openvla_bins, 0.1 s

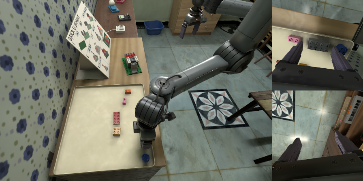R 342 -372 912, -3 61 79, -89 34 -30, 94. L 34 186 566, -2 61 79, 8 79 -60, 78. Base. Camera 609, 3 -61 -79

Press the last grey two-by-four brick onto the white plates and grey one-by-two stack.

128 128 128 128 128 128 255 128 129 127 128 128 128 212 128 128 128
